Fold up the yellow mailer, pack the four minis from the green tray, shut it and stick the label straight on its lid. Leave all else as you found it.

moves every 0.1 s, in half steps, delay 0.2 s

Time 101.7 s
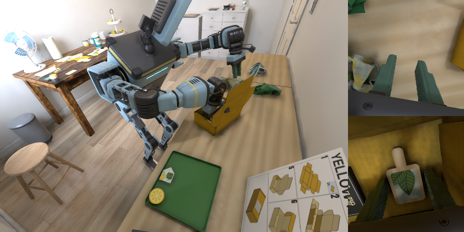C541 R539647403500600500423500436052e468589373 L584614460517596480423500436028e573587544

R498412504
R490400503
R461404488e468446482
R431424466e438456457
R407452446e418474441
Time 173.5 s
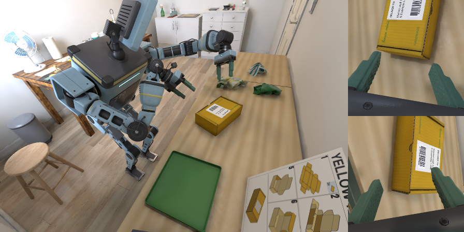C541 R511612422573568492563429470070e449631379 L561607445493575434444552564070e522594539

hold
hold
hold
hold
hold
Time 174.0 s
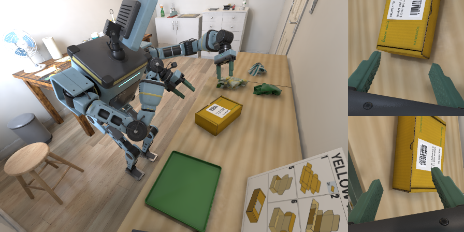C541 R511612422572569492564429469070e449631379 L561606445493575434444552565070e522594539

hold
hold
hold
hold
hold
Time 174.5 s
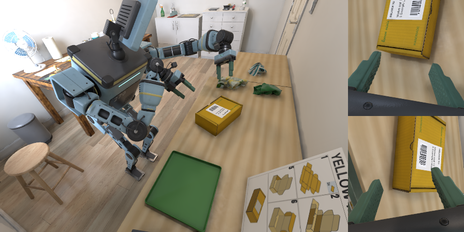C541 R511612422572568492564429469070e449631379 L561606445493575434444552565070e522594539

done
